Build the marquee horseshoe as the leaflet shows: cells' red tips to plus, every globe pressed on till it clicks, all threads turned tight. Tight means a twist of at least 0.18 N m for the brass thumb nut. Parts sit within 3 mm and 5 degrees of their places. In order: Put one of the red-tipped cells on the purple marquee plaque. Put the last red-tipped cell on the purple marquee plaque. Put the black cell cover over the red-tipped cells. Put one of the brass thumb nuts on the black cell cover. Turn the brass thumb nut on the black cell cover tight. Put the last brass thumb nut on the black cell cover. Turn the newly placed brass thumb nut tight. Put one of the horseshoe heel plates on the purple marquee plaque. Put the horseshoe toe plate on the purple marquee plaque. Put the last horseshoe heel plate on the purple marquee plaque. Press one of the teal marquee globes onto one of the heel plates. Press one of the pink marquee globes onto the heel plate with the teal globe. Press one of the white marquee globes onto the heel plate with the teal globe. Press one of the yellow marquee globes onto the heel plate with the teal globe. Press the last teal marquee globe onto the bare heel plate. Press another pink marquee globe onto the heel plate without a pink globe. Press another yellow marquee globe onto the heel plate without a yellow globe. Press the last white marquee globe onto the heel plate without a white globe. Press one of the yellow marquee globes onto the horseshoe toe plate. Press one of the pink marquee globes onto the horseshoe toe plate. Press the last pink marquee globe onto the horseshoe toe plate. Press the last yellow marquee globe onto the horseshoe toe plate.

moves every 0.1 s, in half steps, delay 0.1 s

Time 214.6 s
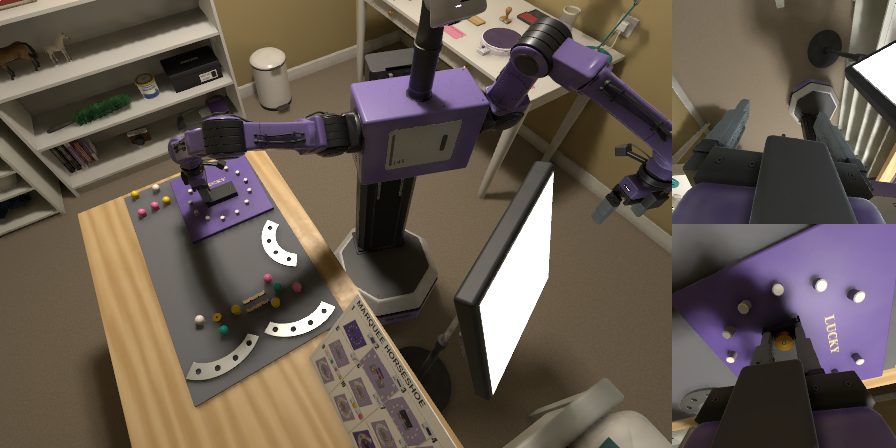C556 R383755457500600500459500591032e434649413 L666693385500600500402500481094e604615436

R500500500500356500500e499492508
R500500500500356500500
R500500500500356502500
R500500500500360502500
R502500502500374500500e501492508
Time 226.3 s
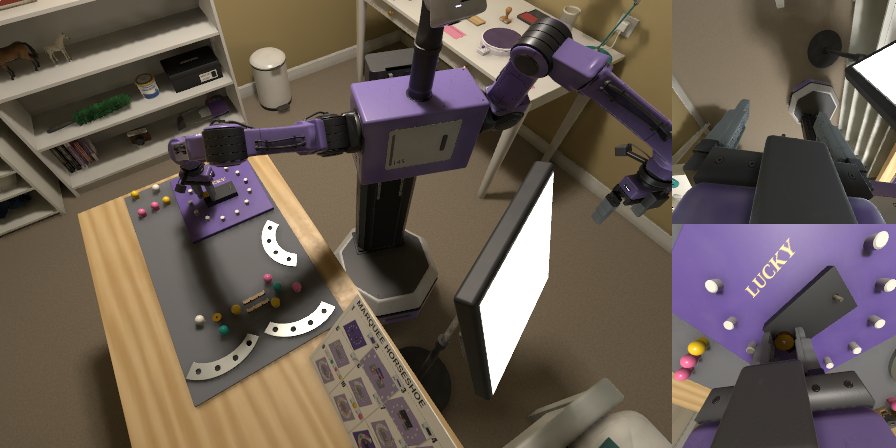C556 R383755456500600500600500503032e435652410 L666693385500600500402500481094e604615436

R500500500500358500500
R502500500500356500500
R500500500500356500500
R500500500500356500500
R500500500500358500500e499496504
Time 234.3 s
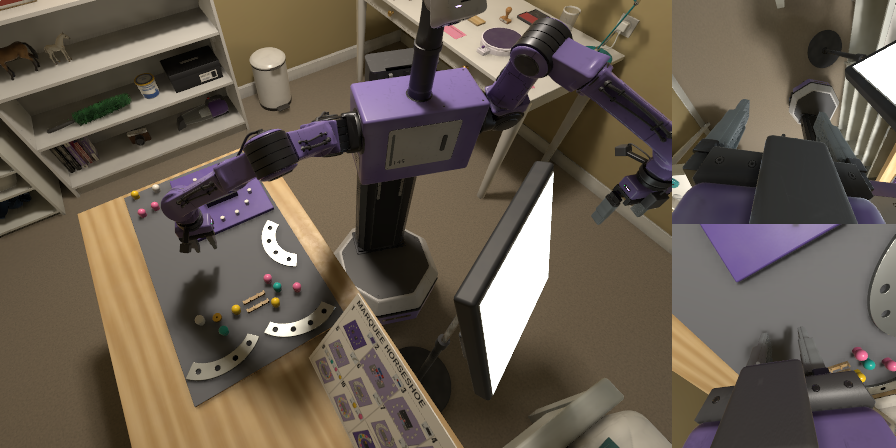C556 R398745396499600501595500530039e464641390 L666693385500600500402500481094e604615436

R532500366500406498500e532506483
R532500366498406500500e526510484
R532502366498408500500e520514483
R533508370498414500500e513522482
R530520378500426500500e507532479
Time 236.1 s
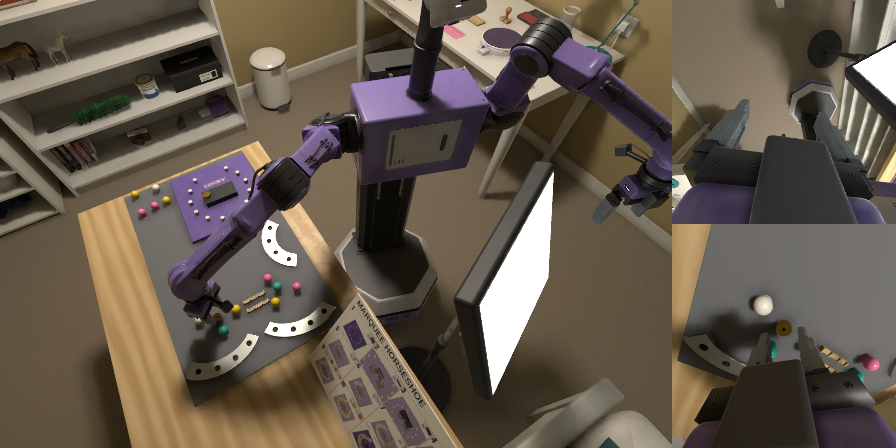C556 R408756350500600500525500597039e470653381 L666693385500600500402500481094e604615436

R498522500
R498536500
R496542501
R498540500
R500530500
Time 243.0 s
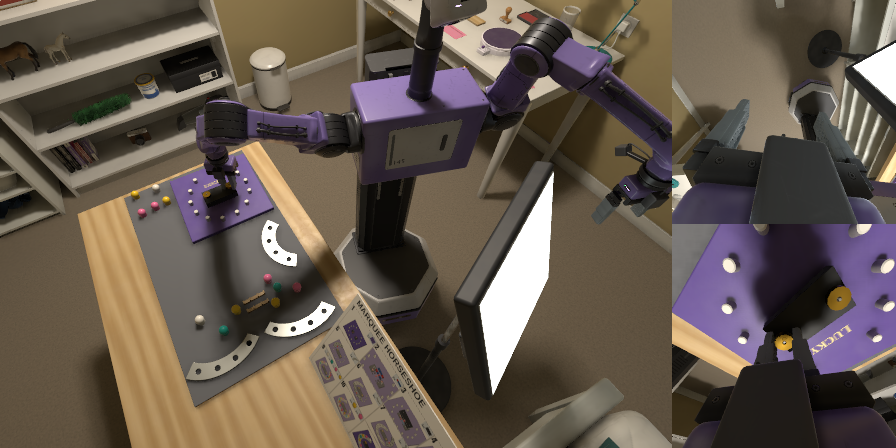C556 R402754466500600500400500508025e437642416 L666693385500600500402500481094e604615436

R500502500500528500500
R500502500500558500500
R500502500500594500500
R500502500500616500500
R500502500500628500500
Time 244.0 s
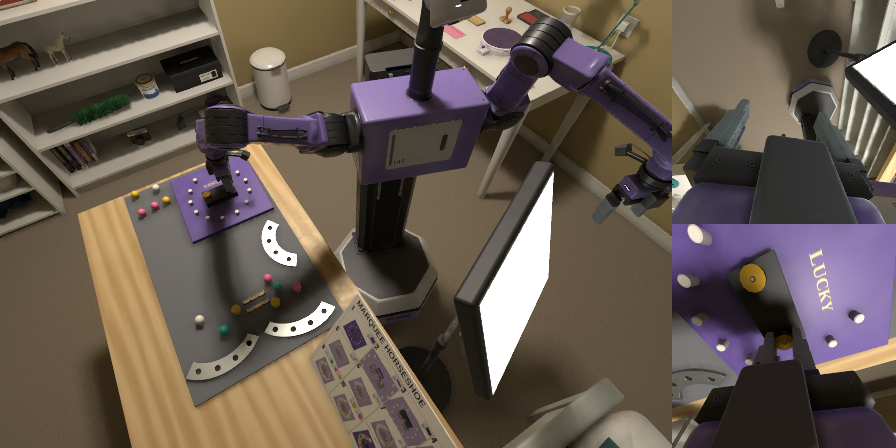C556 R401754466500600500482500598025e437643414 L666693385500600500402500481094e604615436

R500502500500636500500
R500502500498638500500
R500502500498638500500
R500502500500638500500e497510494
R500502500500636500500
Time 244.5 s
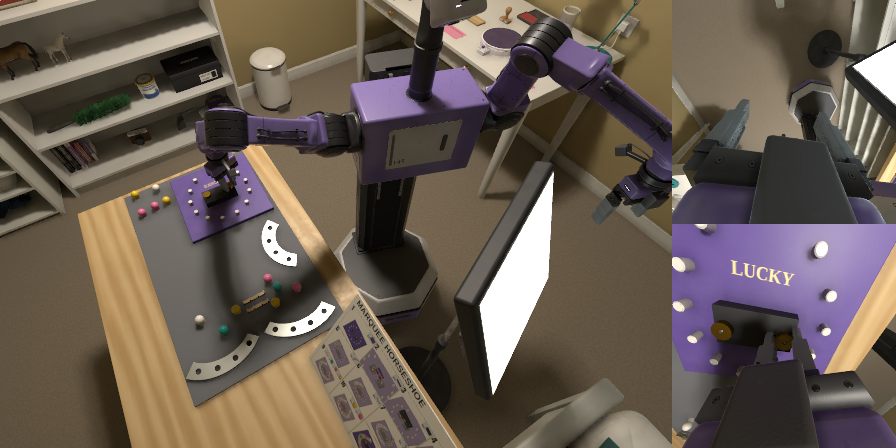C556 R402754466500600500572500569025e437644414 L666693385500600500402500481094e604615436

R500502500500636500500
R500502500498636500500
R500502500498636500500
R500502500500636500500
R500502500500636500500e499508494
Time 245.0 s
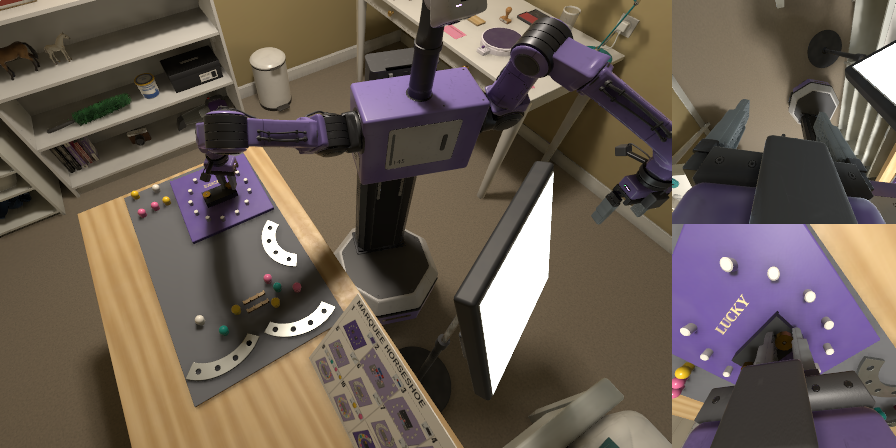C556 R402754466500600500598500479025e437645413 L666693385500600500402500481094e604615436

R500502500500638500500
R500502500500638500500
R500502500500636500500
R500502500500636500500
R500502500500636500500
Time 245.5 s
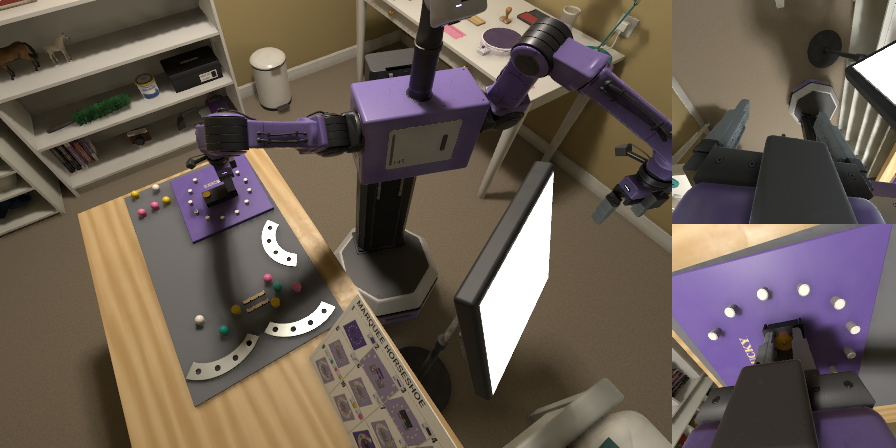C556 R402754466500600500537500407025e437646412 L666694385500600500402500481094e604615436

R500502500500634500500
R500502500500622500500e499506496
R500502500500602500500
R500502500500566500500
R500502500500534500500
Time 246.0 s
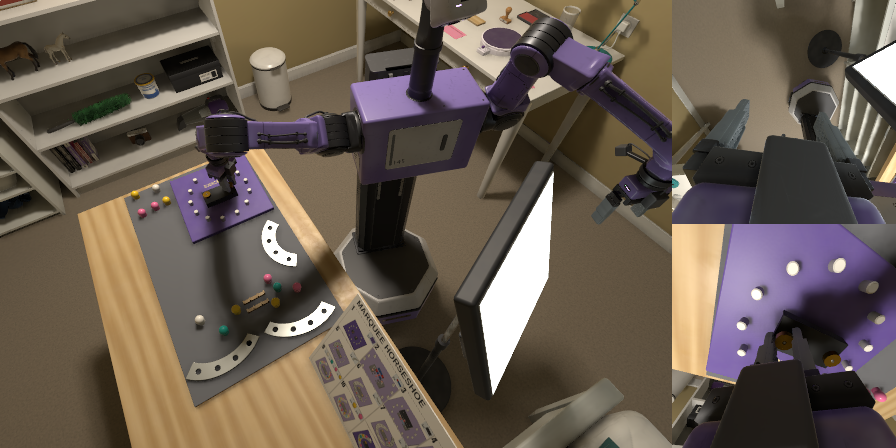C556 R402754466500600500453500412025e437646411 L666693385500600500402500481094e604615436

hold
hold
hold
hold
R500502500500470500510
R500502500500436500507
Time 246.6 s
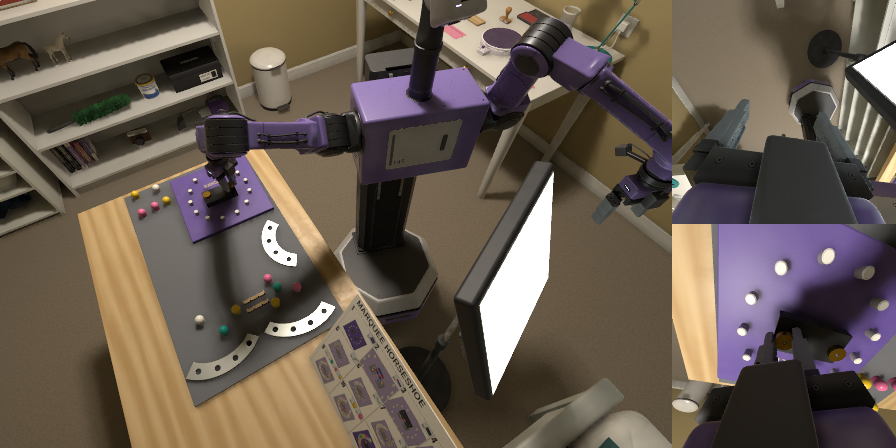C556 R402754466500600500444500417025e437646411 L666693385500600500402500481094e604615436

R500502500500400500500
R498500500500378500500
R500498500500364500500e500502500
R500498500500358500500
R500500500500356500500
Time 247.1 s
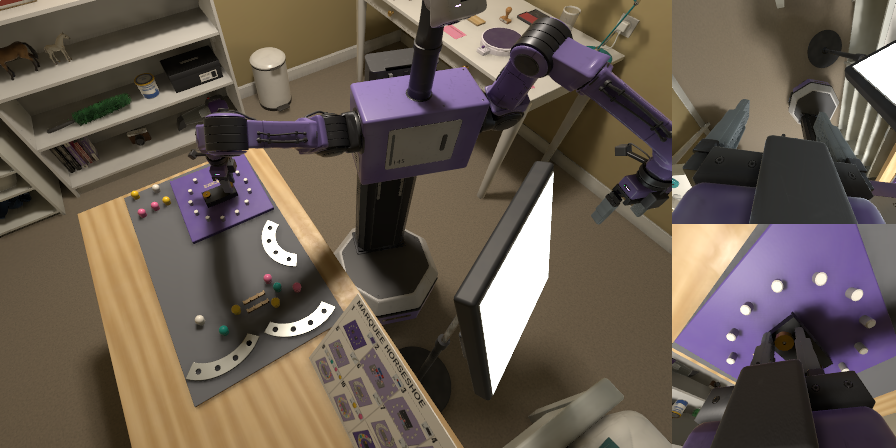C556 R401755466500600500508500400032e437646412 L666693385500600500402500481094e604615436

R500500500500356500500
R500500500500358500500
R500500500500358500500e500498502
R500500500500358500500
R500500500500356500500
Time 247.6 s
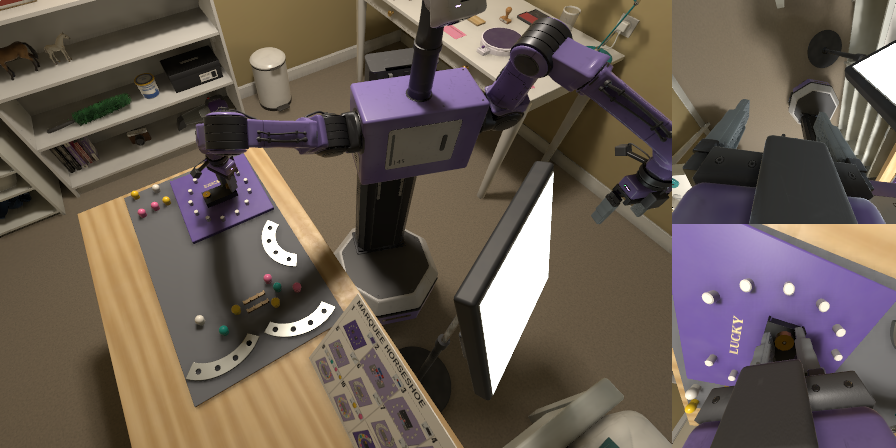C556 R402755466500600500589500455032e437645412 L666693385500600500402500481094e604615436

R500500500500356500500
R500500502500356500500e498498502
R500500502500356500500
R500500500500358500500
R500500500500358500500
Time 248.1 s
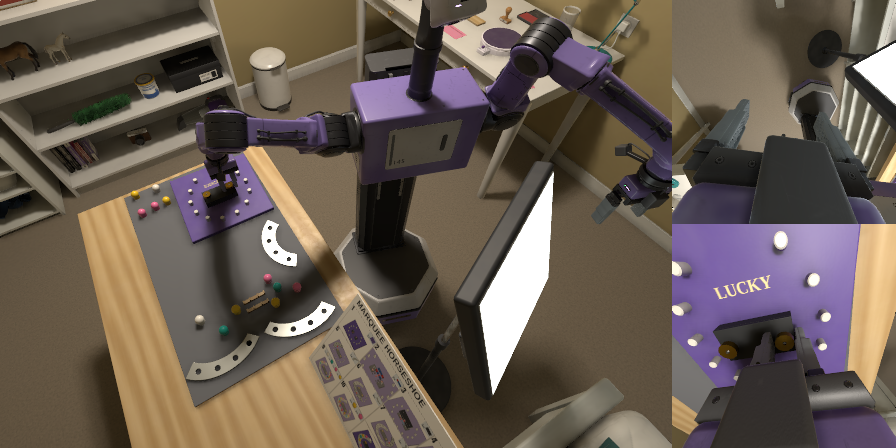C556 R401755466500600500584500554032e437645413 L666693385500600500402500481094e604615436

R500498500500358500500
R500498500500356500500e500498502
R500500500500356500500
R500500500500356500500
R500500500500356500500
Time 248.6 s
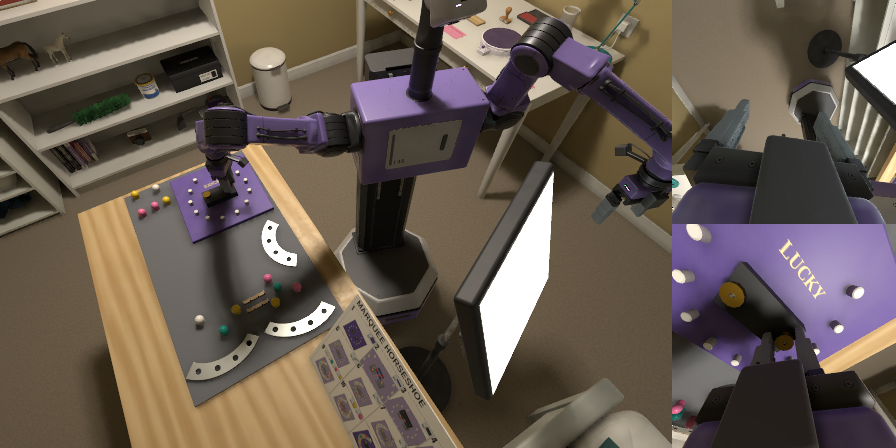C556 R401754466500600500497500600032e437644414 L666693385500600500402500481094e604614436

R500500500500356500500
R500500500500358500500
R500500500500358500500e501494504
R500500500500360502500
R500500500500372502500
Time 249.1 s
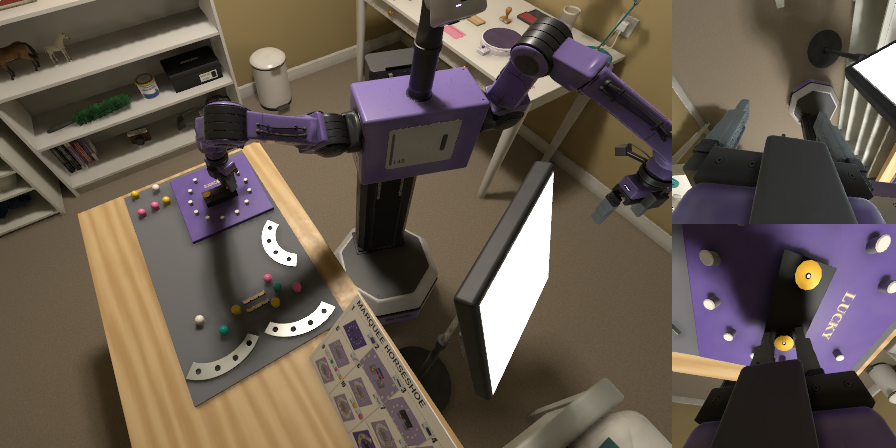C556 R401755466500600500412501548032e437642416 L666693385500600500402500481094e604614436

R502500500500398500500
R502498500500460500500
R500500500500524500488
R500500500500584500500
R500500500500618500500e500512488
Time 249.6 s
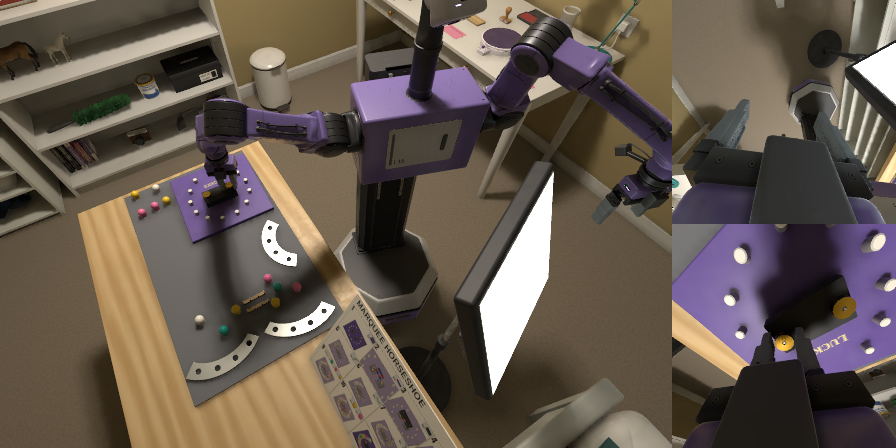C556 R401754466500600500400500496030e437641417 L666693385500600500402500481094e604614436

R500500500500636500500
R500500500500642500500
R500500500500644500500
R500500500500644500500
R500500500500644500500
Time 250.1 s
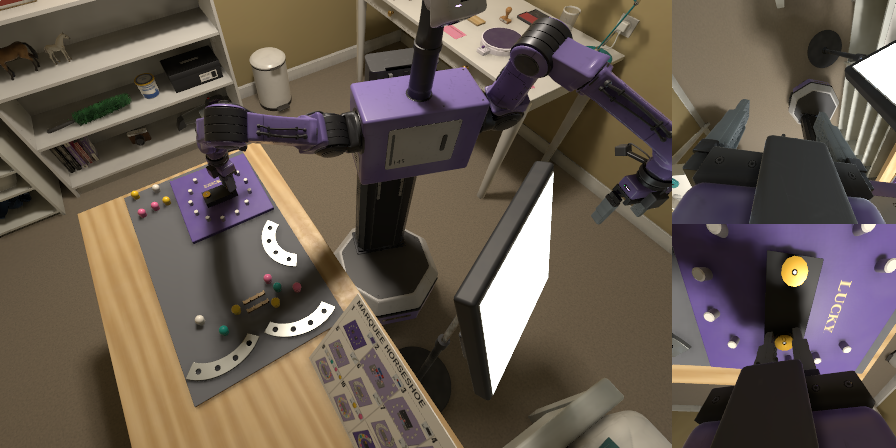C556 R402755466500600500436500577025e437643415 L666693385500600500402500481094e604615436

R500500500500644500500e499510490
R500500500500644500500
R500500500500642500500
R500500500500642500500
R500500500500644500500
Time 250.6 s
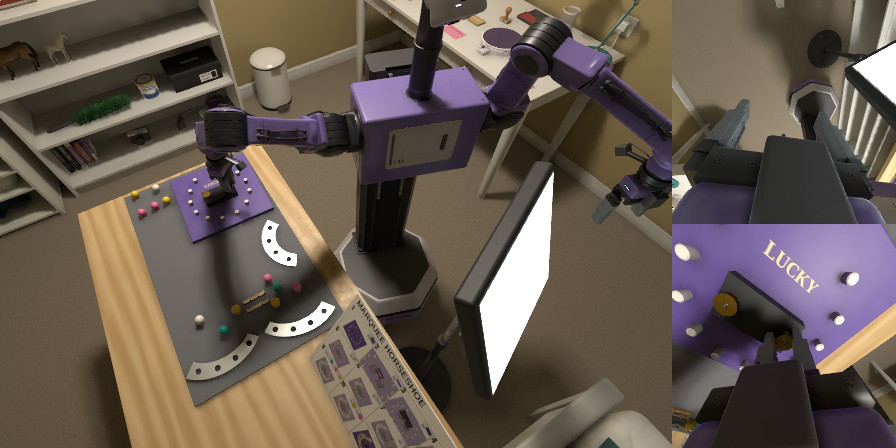C556 R402755466500600500524500597025e437644413 L666693385500600500402500481094e604614436

R500500500500644500500
R500500500500644500500
R500500500500644500500e499508494
R500500500500644500500
R500500500500644500500
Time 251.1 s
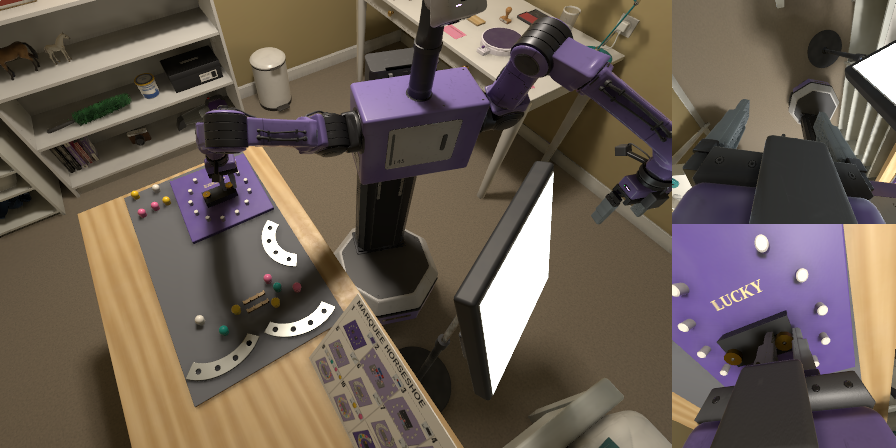C556 R402755466500600500598500519025e437645413 L666693385500600500402500481094e604614436

R500500500500644500500
R500500500500644500500
R500500500500644500500
R500500500500644500500e501506494
R500500500500644500500
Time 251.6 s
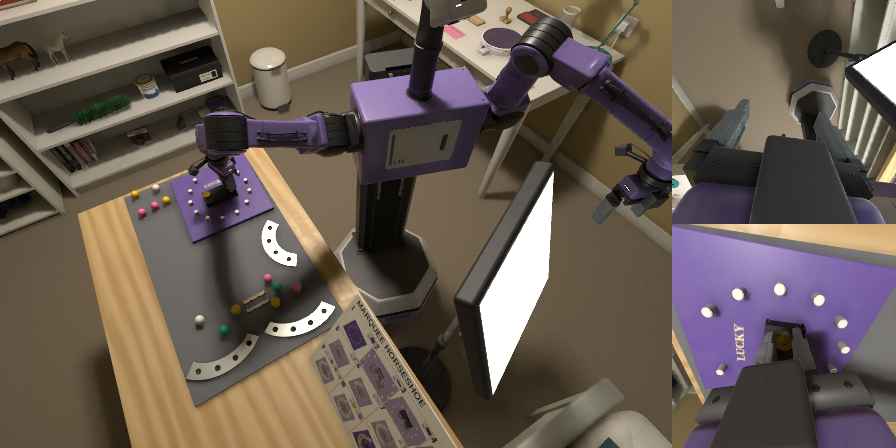C556 R402755466500600500566500425025e437646412 L666693385500600500402500481094e604614436

R500500500500644500500
R500500500500640500500
R500500500500628500500
R500500500500606500500
R500500500500570500500
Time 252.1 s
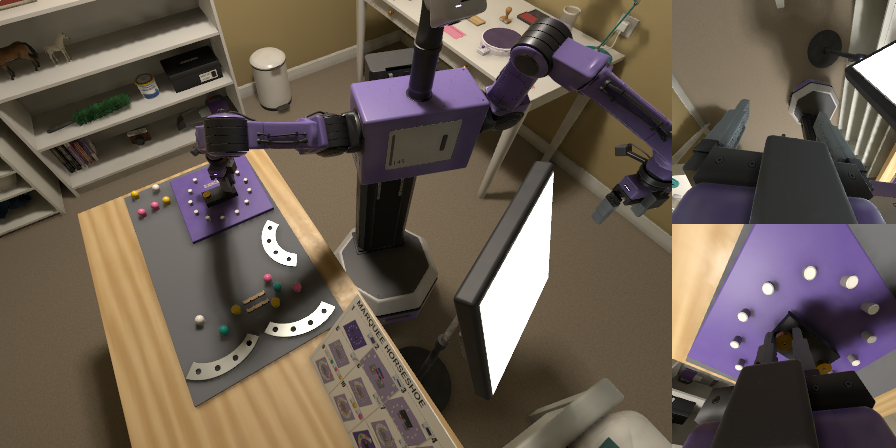C556 R402755466500600500480500402025e437646412 L666693385500600500402500481094e604615436

R500500500500536500500
hold
hold
hold
hold
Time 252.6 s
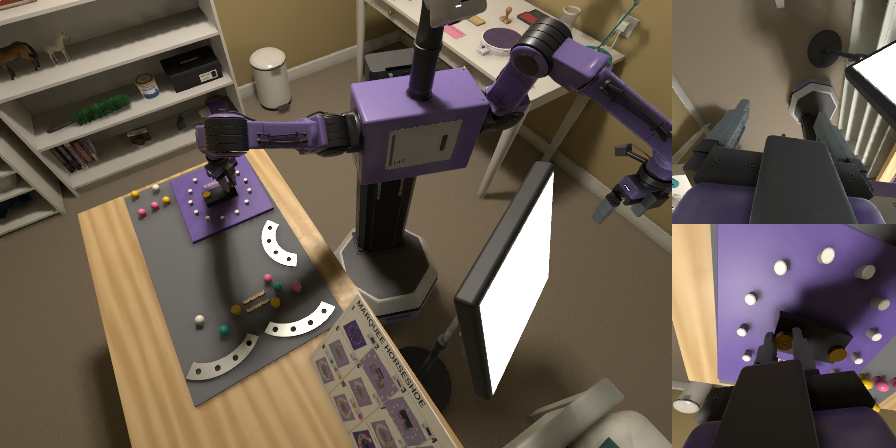C556 R402755466500600500444500417025e437646412 L666693385500600500402500481094e604615436

R500500500500470500510
R500500500500438500507e499502496
R500498500500402500500
R500500500500378500500
R500500500500364500500
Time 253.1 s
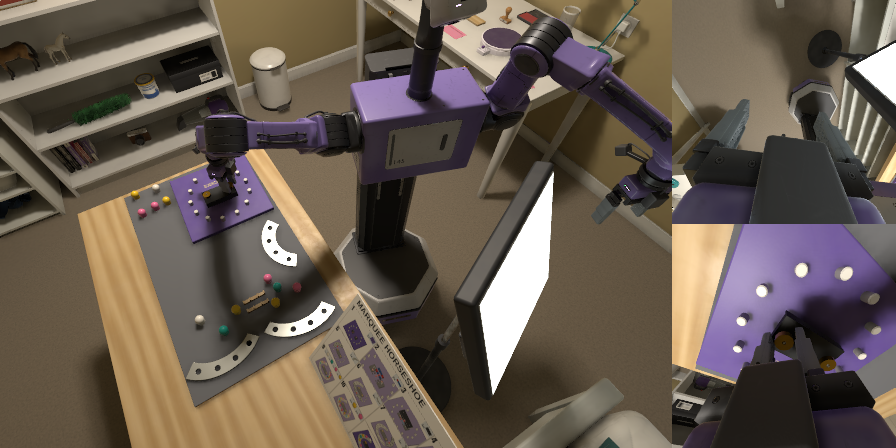C556 R402755466500600500469500405032e437646411 L666693385500600500402500481094e604614436

R500500502500360500500
R500498502500358500500e500500502
R500500500500358500500
R500500500500356500500
R500500500498356500500
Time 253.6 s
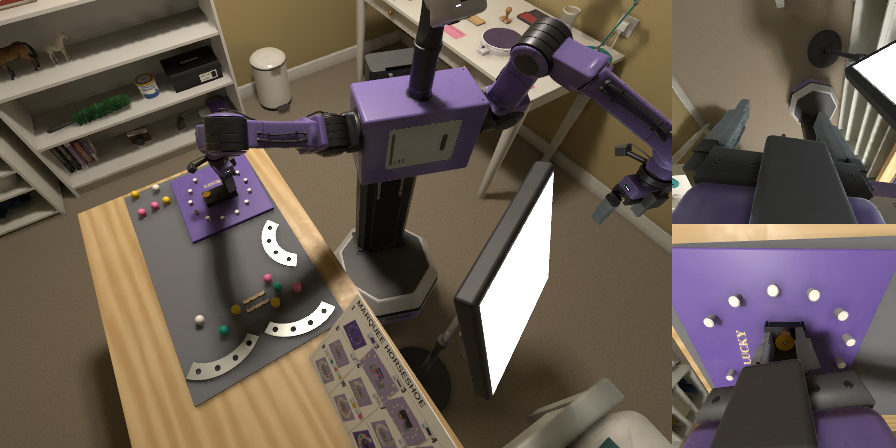C556 R401755466500600500571500429032e437646412 L666693385500600500402500481094e604615436

R500500500498356500500e500498502
R500500500500358500500
R500500500500358500500
R500498500500358500500
R500498500500356500500
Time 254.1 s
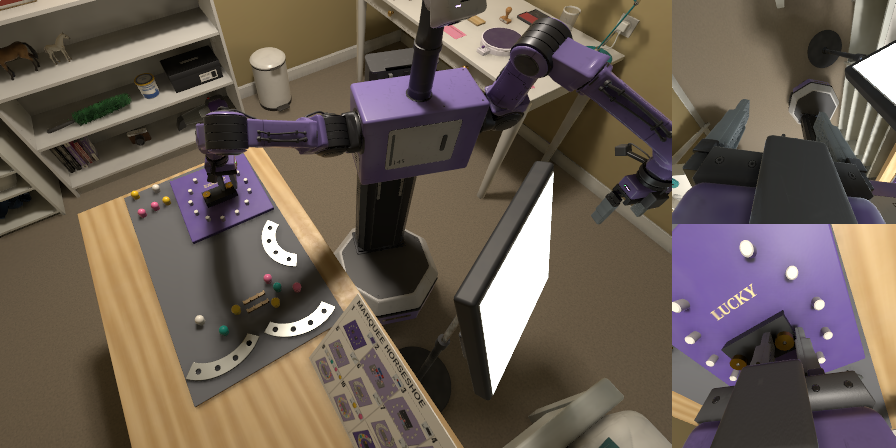C556 R401755466500600500597500524032e437645413 L666693385500600500402500481094e604615436

R500500500500356500500e500498502
R500500500500356500500
R500500500500356500500
R500500500500356500500
R500500500500356500500e499496504
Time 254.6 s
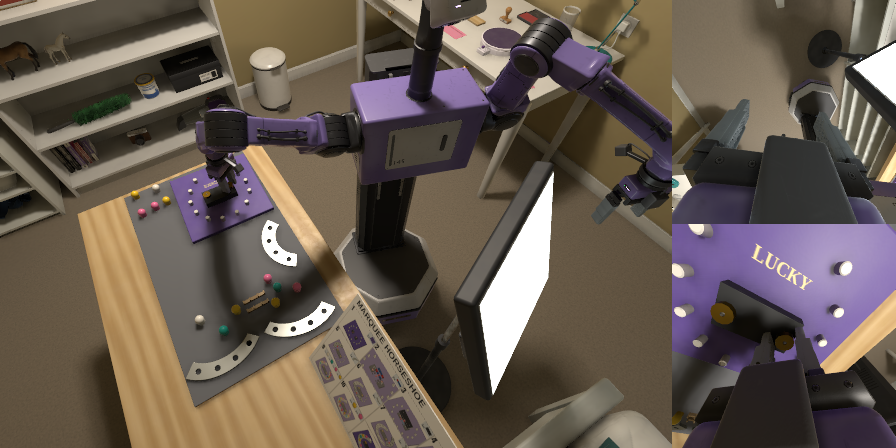C556 R401755466500600500528500596032e437644414 L666693385500600500402500481094e604615436

R500500500500358500500
R500500500500358500500
R500500500500358500500
R500500500500356500500e501496504
R500498500500356500500
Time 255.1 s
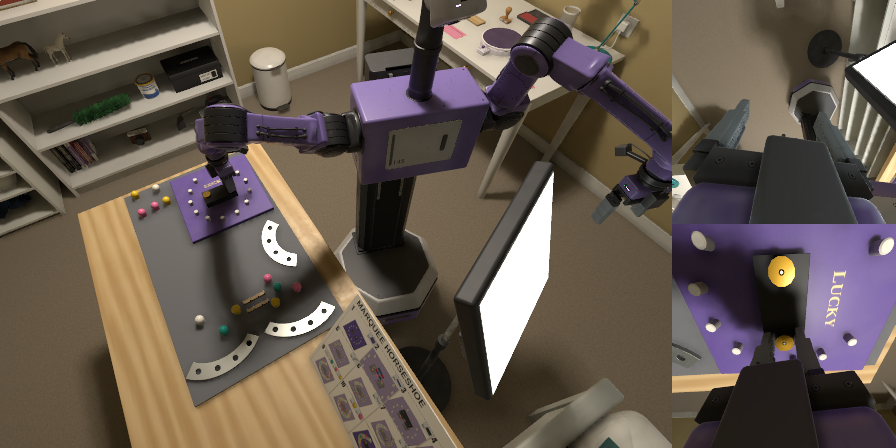C556 R401755466500600500440500580032e437643415 L666693385500600500402500481094e604615436

R500498502500360500500
R500498500500374500500
R500500500500398500500
R502500500500458500500
R502500500500524500488
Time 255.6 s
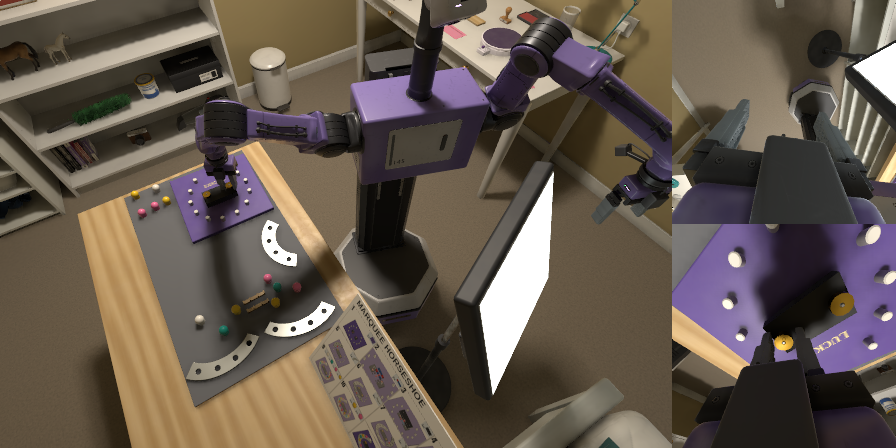C556 R401754466500600500400500498032e437642417 L666693385500600500402500481094e604615436

R502500500500584500500e500508490
R500500500500618500500
R500500500500636502500
R500500500500642500500
R500500500500642500500
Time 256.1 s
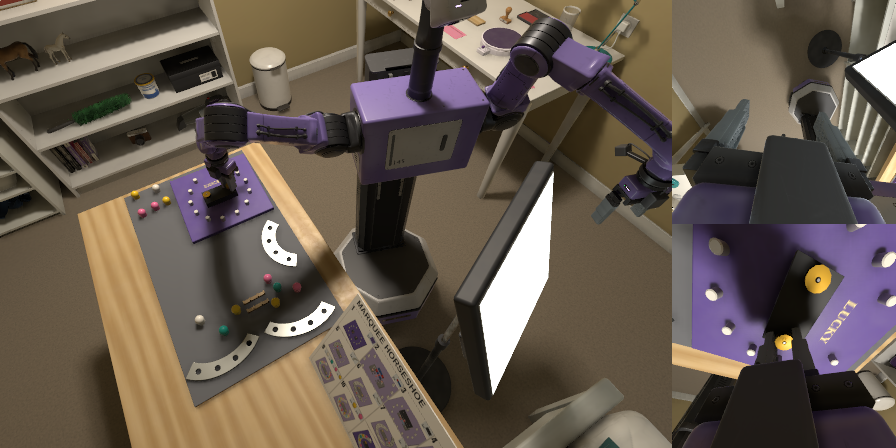C556 R402754466500600500417500555024e437643415 L666693385500600500402500481094e604615436

R500500500500642500500
R500500500500644500500e499510490
R500500500500644500500
R500500500500644500500
R500500500500644500500
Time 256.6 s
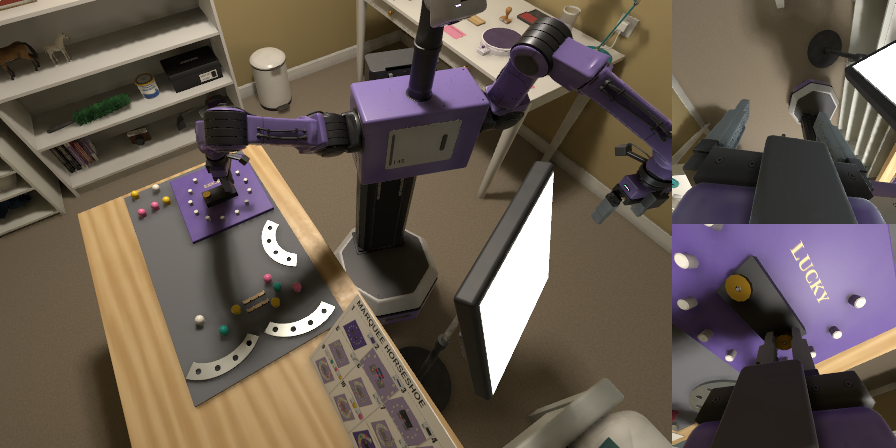C556 R401755466500600500505500600024e437644414 L666693385500600500402500481094e604615436

R500500500500644500500
R500500500500642500500
R500500500500642500500e499508494
R500500500500642500500
R500500500500644500500
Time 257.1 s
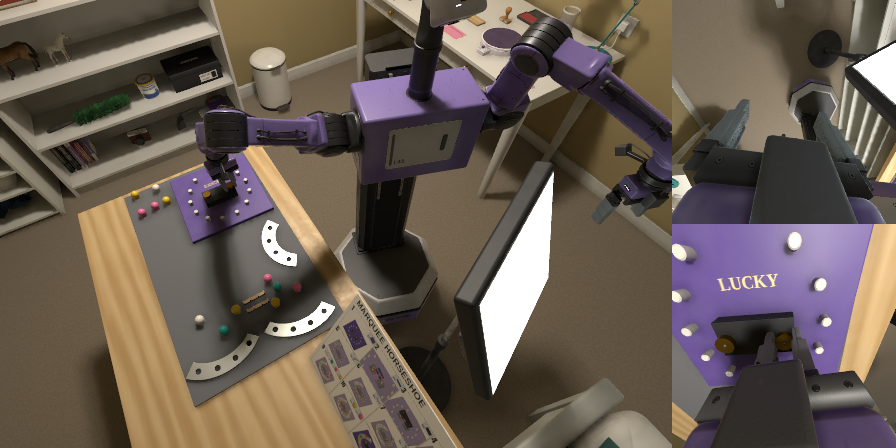C556 R402755466500600500588500548023e437645413 L666693385500600500402500481094e604614436

R500500500500644500500
R500500500500644500500
R500500500500644500500
R500500500500644500500e501506494
R500500500500644500500
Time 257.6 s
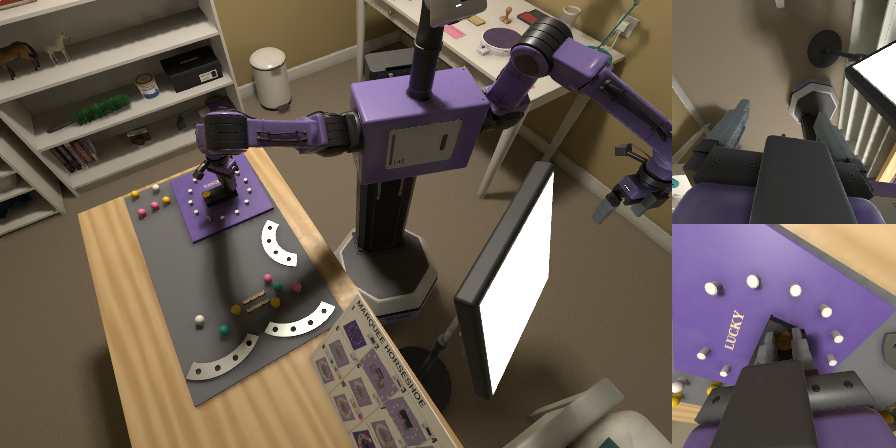C556 R402755466500600500591500458023e437645412 L666693385500600500402500481094e604614436

R500500500500644500500
R500500500500644500500
R500500500500642500500
R500500500500640500500
R500500500500628500500
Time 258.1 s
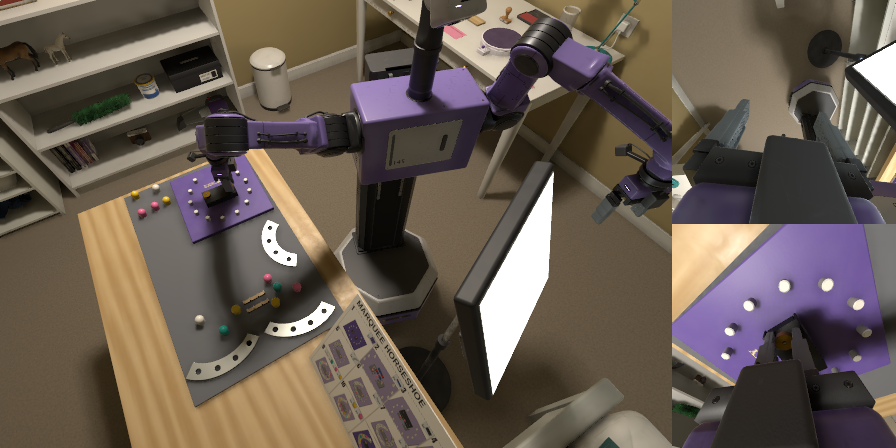C556 R402755466500600500510500400023e437646412 L666693385500600500402500481094e604615436

R500500500500608500500
R500500500500570500500e499506494
R500500500500536500500
hold
hold
